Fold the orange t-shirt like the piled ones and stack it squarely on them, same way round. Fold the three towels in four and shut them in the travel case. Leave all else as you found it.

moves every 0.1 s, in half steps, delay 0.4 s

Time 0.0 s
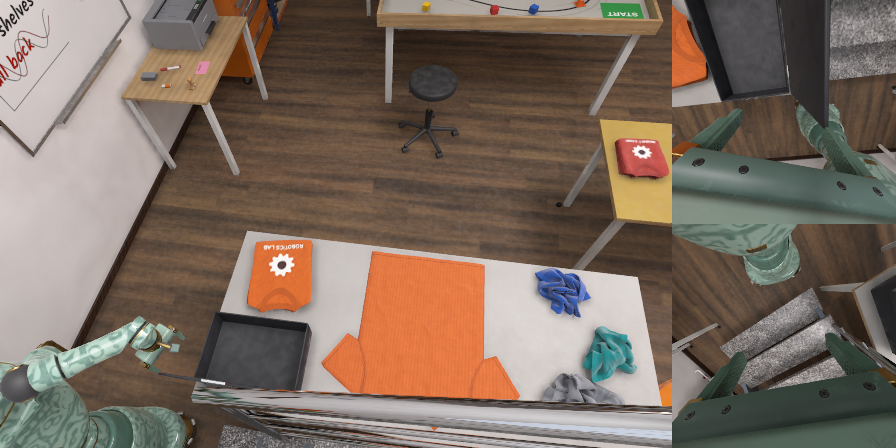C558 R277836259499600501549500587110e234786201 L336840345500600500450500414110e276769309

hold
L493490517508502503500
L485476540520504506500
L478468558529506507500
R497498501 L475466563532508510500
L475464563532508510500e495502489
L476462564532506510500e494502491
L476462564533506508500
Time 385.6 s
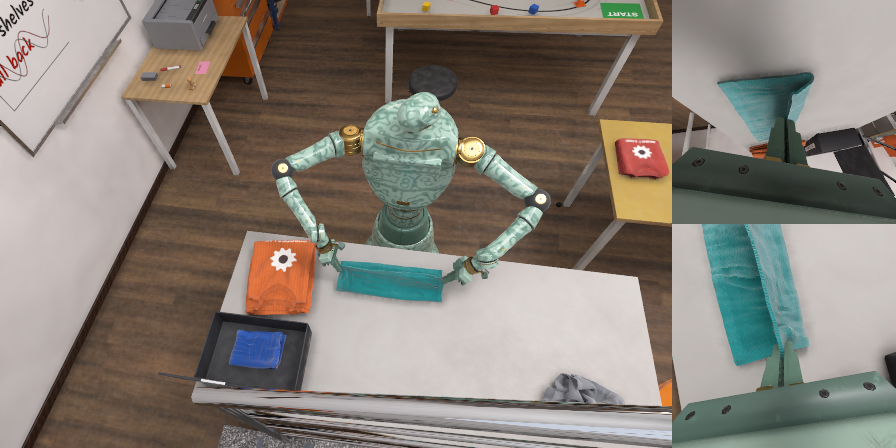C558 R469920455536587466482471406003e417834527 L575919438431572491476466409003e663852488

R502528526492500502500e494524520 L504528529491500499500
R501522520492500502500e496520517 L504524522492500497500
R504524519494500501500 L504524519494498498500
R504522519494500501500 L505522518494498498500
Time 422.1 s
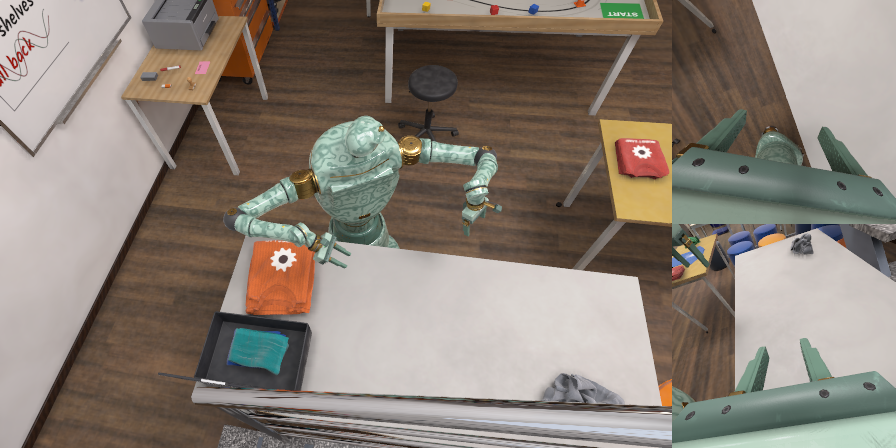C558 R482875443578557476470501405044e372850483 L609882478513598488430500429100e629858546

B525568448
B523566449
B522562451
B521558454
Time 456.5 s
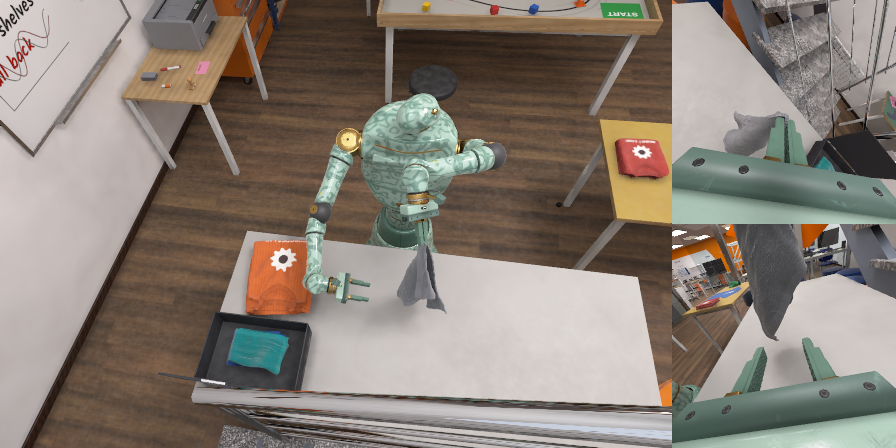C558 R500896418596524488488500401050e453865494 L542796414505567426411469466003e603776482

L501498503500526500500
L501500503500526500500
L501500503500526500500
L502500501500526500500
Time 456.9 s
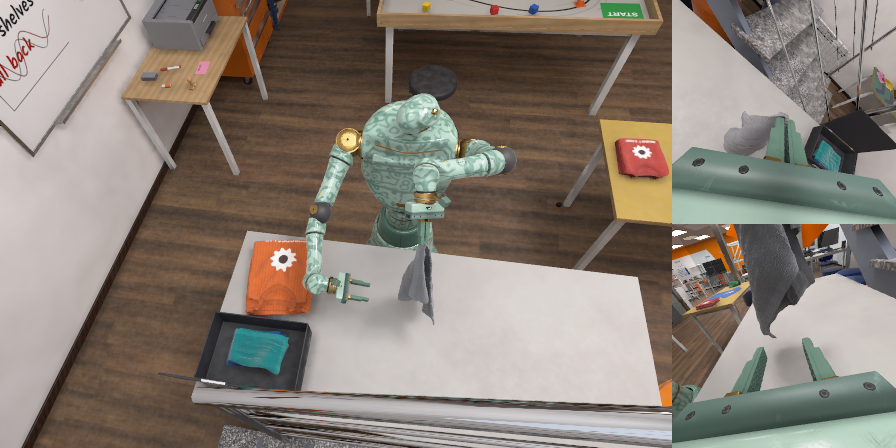C558 R500896418596524488488500401050e453865494 L542796414491567426406469484003e611779480

L500498500500526500500
L499498502500526500500
L501498503500526500500
L501500503500526500500
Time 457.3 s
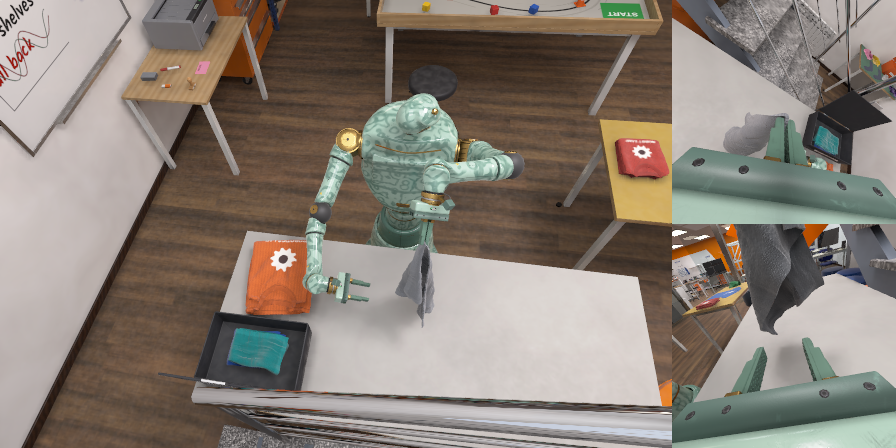C558 R500896418596524488488500401050e453865494 L542796414477567429405469501003e618783477

L501500503499526502500
L501500503499524502500
L501498503500526500500
L501498503500526500500
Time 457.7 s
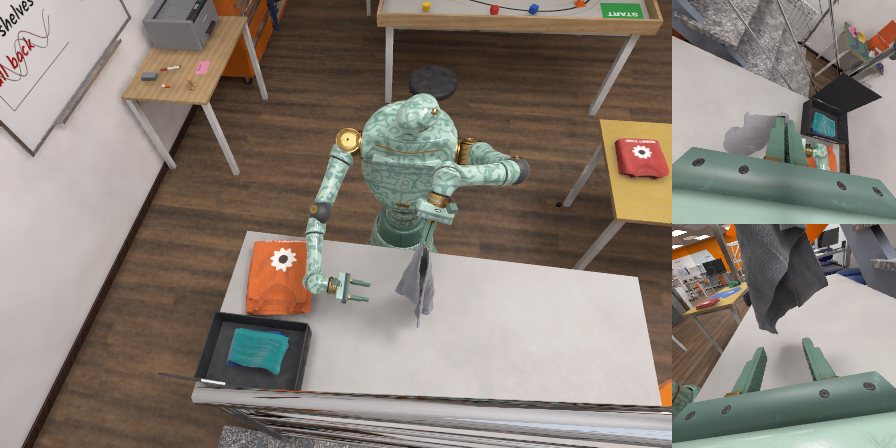C558 R500896418596524488488500401050e453865494 L542796414465567435407470519003e623788475

L499500502500526500500
L499500502500526500500
L502498501500524500500
L501498503499516502500
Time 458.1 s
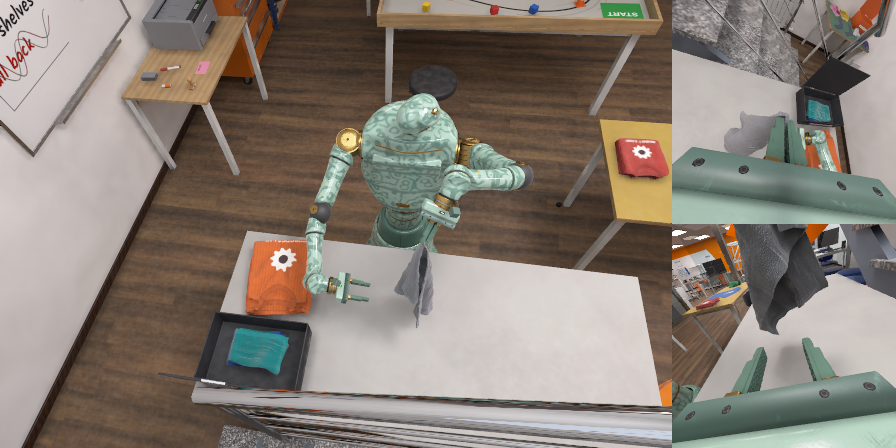C558 R500896418596524488488500401050e453865494 L542796415453567442412469536003e627792473

L501498503
hold
hold
hold
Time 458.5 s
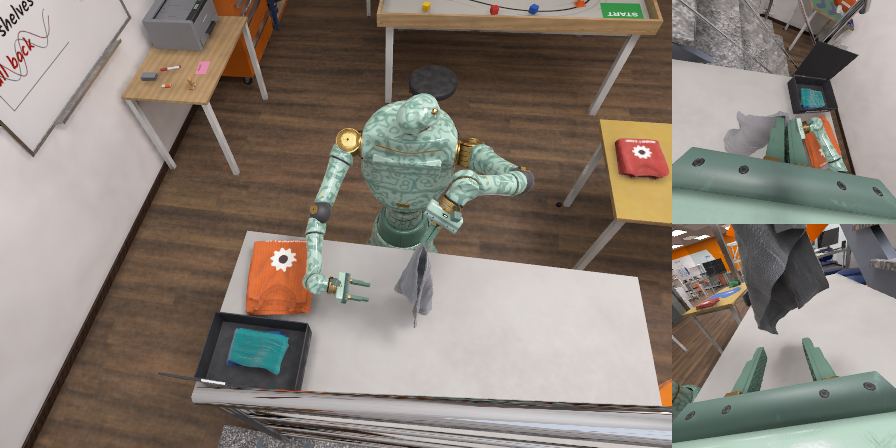C558 R500896418596524488488500401050e453865494 L542796415444567451420469551003e628796471

hold
hold
L498498503
hold
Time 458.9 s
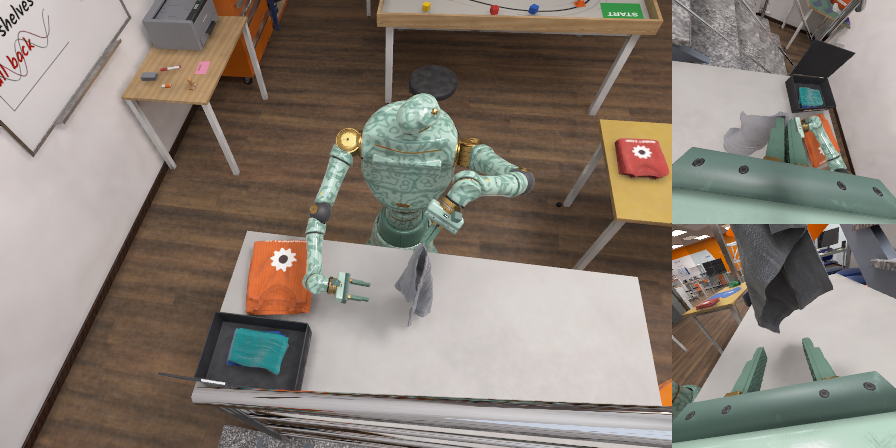C558 R500896418596524488488500401050e453865494 L542796415443566452420469552003e628797471

hold
hold
hold
hold
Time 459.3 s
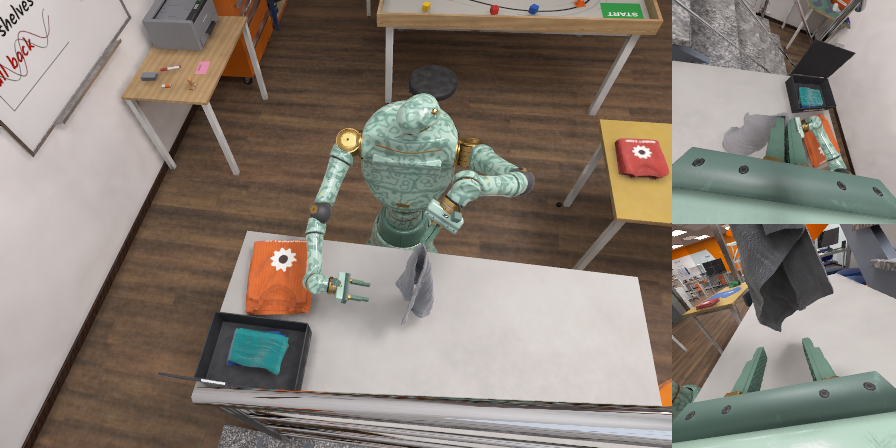C558 R500896418596524488488500401050e453865494 L542796415443567452420469552003e628797471

hold
hold
hold
hold
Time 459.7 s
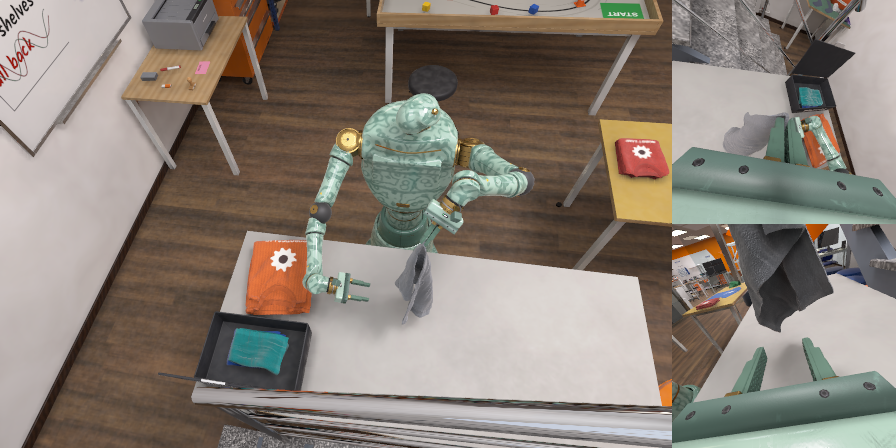C558 R500896418596524488488500401050e453865494 L542796415443567452420469552003e628797471

hold
hold
hold
hold
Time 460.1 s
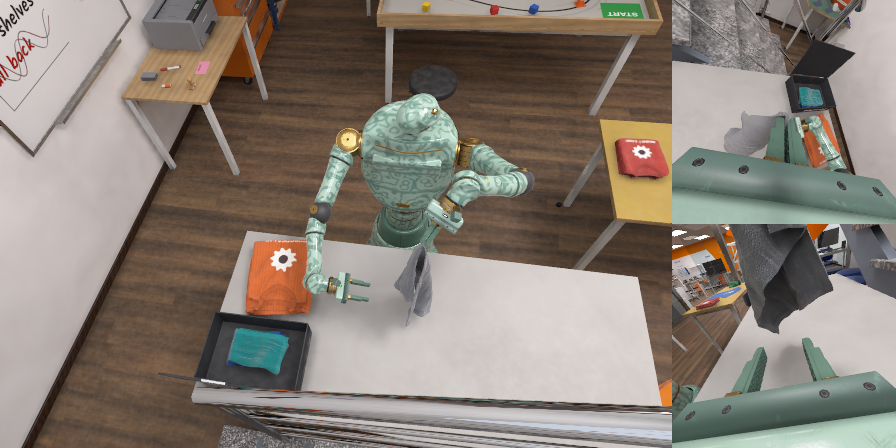C558 R500896418596524488488500401050e453865494 L542796415443567452420469552003e628797471

hold
hold
hold
hold
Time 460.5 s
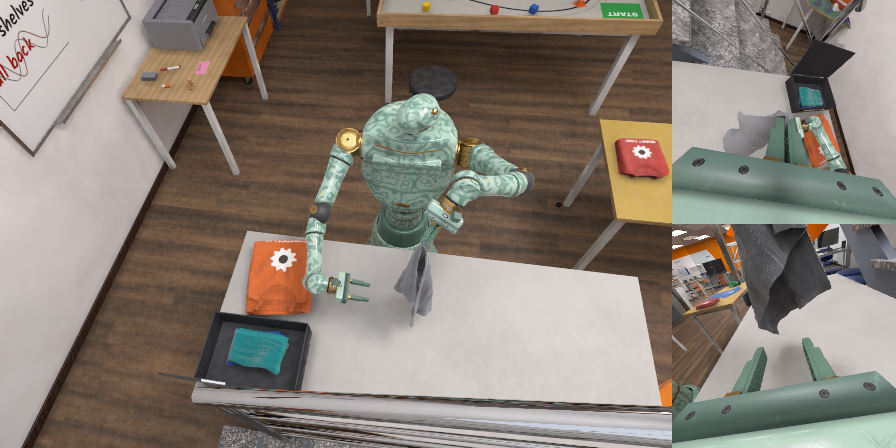C558 R500896418596524488488500401050e453865494 L542796415443567452420469552003e628797471

hold
hold
hold
hold
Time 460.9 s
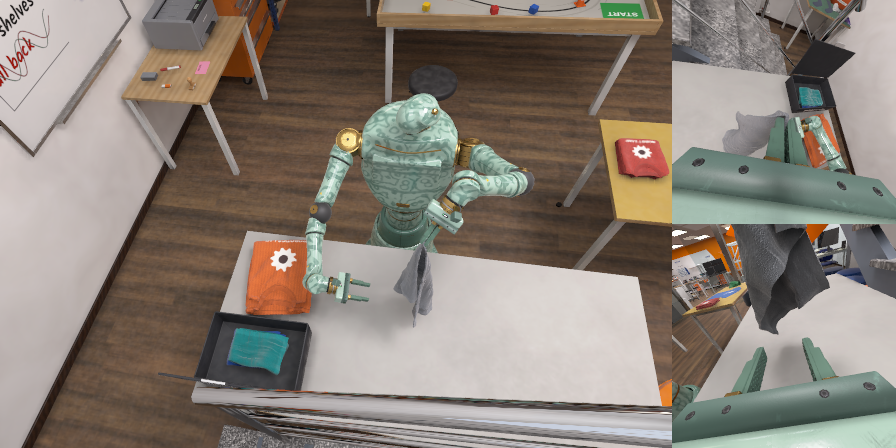C558 R500896418596524488488500401050e453865494 L542796415443567452420469552003e628797471

hold
hold
hold
hold
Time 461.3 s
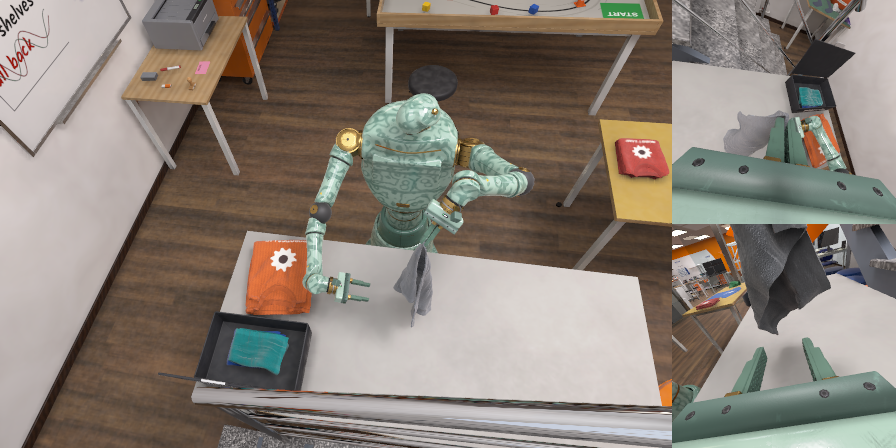C558 R500896418596524488488500401050e453865494 L542796415443567452420469552003e628797471

hold
hold
hold
hold
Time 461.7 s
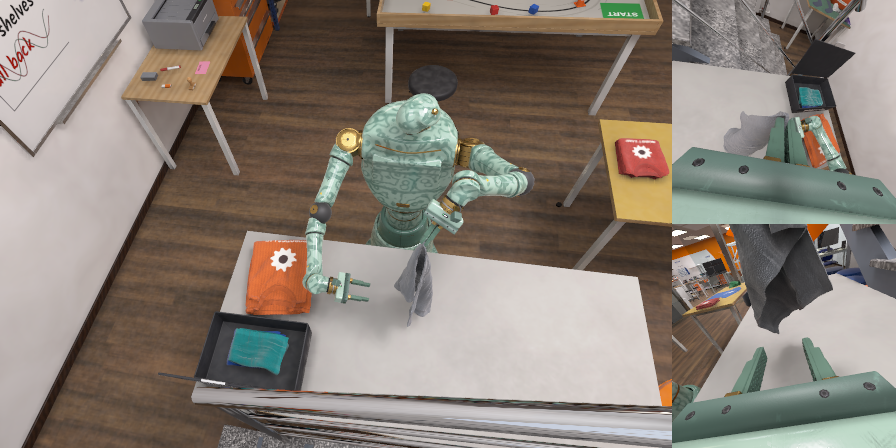C558 R500896418596524488488500401050e453865494 L542796415443567452420469552003e628797471

hold
hold
hold
hold
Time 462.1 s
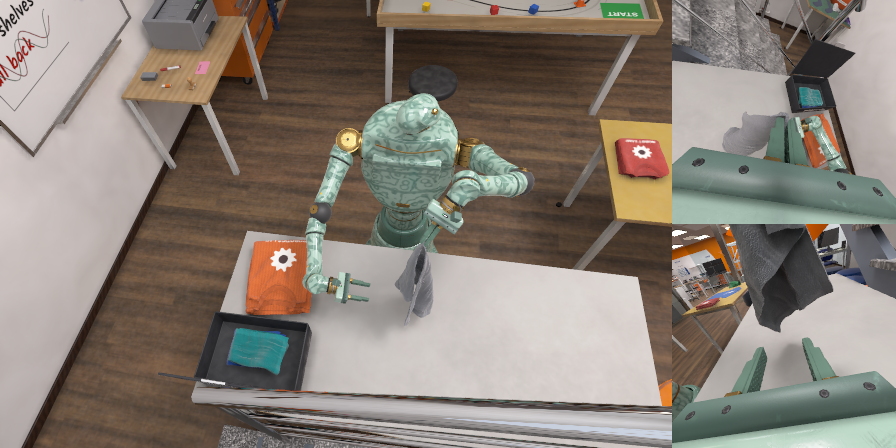C558 R500896418596524488488500401050e453865494 L542796415443567452420469552003e628797471

hold
hold
hold
hold
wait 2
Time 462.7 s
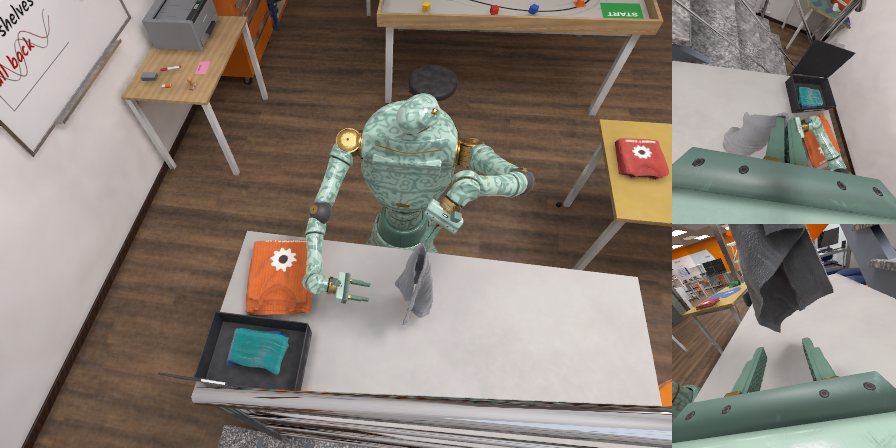C558 R500896418596524488488500401050e453865494 L542796415443567452420469552003e628797471

hold
hold
hold
hold
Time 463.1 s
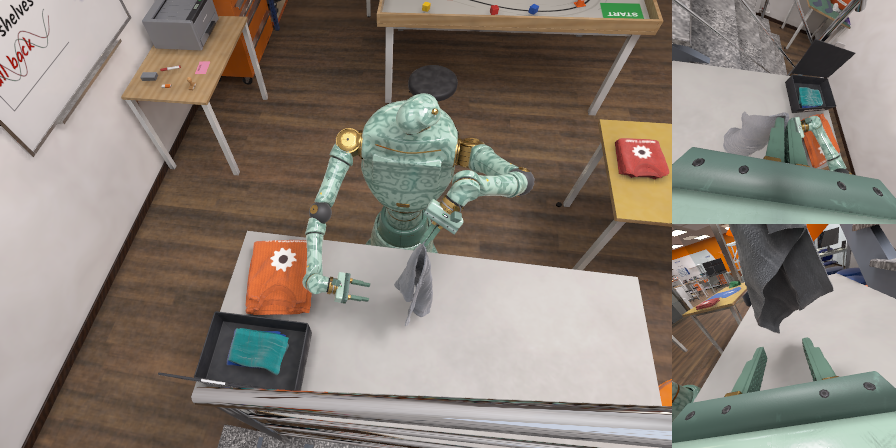C558 R500896418596524488488500401050e453865494 L542796415443567452420469552003e628797471

hold
hold
hold
hold
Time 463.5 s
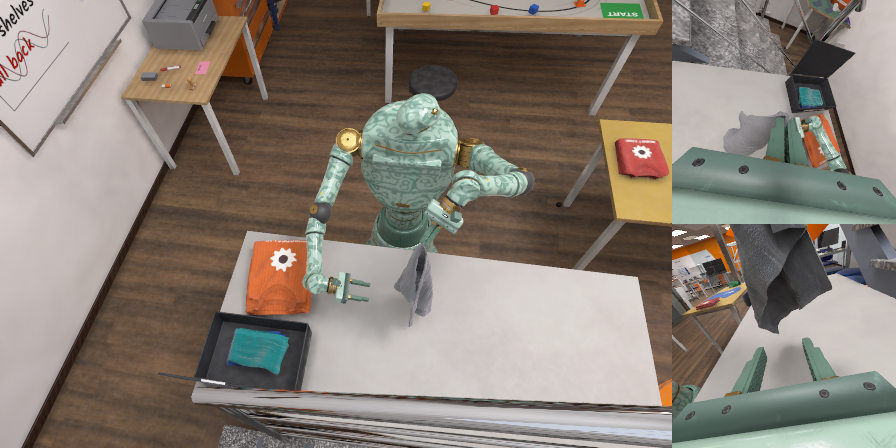C558 R500896418596524488488500401050e453865494 L542796415443567452420469552003e628797471

hold
hold
hold
hold
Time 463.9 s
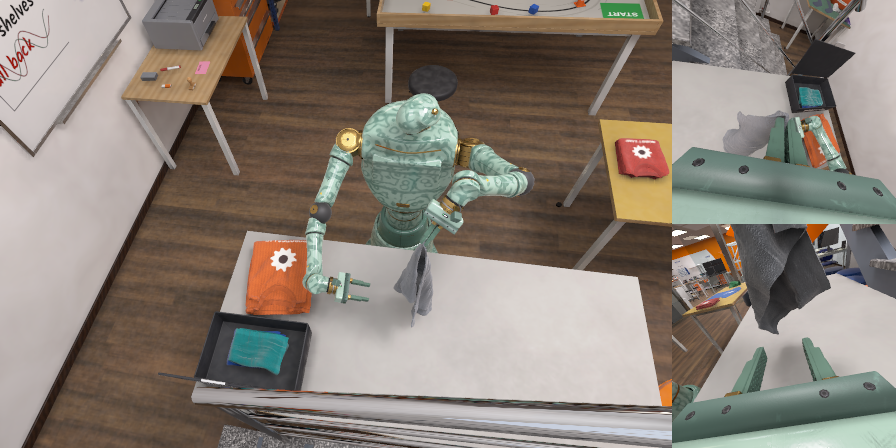C558 R500896418596524488488500401050e453865494 L542796415443567452420469552003e628797471

hold
hold
hold
hold
hold
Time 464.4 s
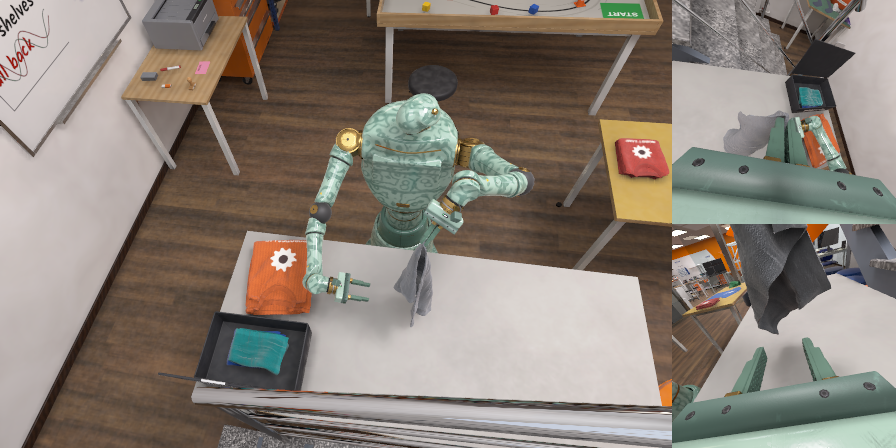C558 R500896418596524488488500401050e453865494 L542796415443567452420469552003e628797471

hold
hold
hold
hold
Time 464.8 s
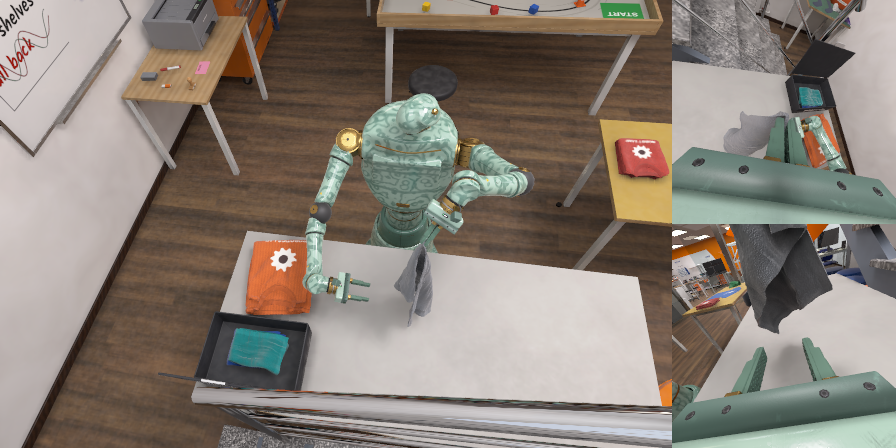C558 R500896418596524488488500401050e453865494 L542796415443567452420469552003e628797471

hold
hold
hold
R506502502498506499490 L502500501500498500500
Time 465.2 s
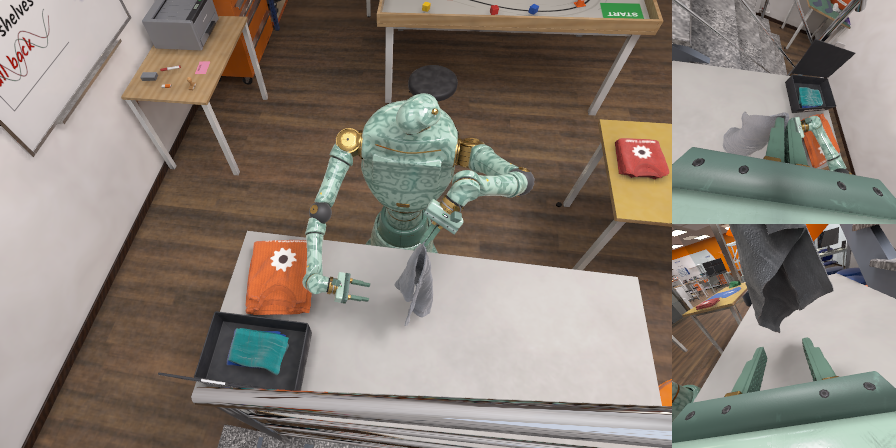C558 R500896418596524488488500401050e453865494 L542796415443567452420469552003e628797471

R511502502499512497500 L502498501500494500500
R514502504499514497500 L499498502498494499500
R514500504499512497500 L498498503498494499500
R512502503498512499500 L501498503500494500500
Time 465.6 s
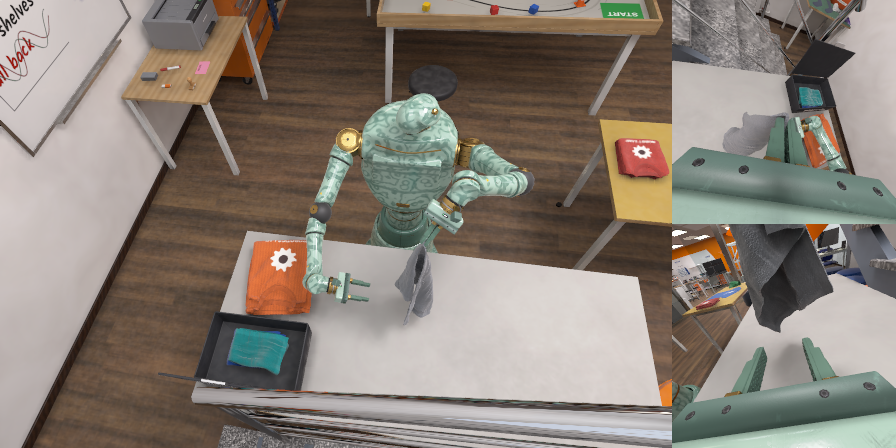C558 R500896417596524488487500401050e453865494 L542796415443567452420469552003e628797471

R513502502499514497500 L502498501500492500500
R515500503498514496500 L502498501500492500500
R514502504498514496500 L499498502500494500500
R512502503498514499500 L501498503500494500500
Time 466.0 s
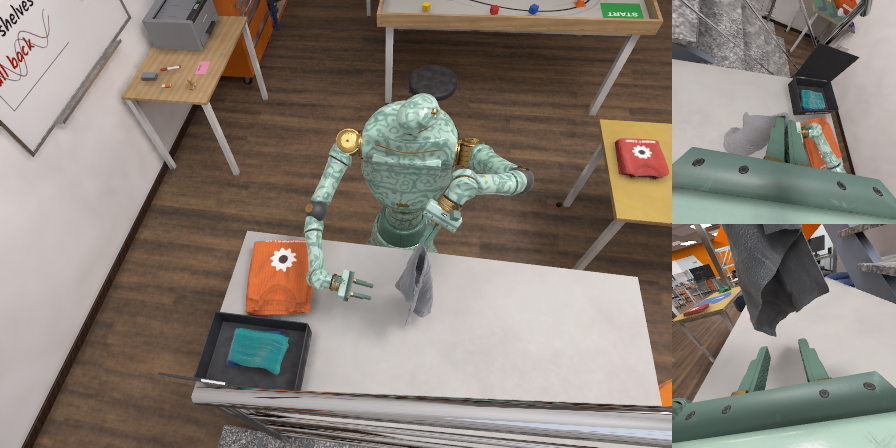C558 R503897418595523479478500402040e448871500 L542796415446567449418470548003e628796471

R514502504499512497500 L501498503500494500500
R514502504499512497500 L502498501500492500500
R514502504499514497500 L500498500500492500500
R515502503498514499500 L499498502500492500500
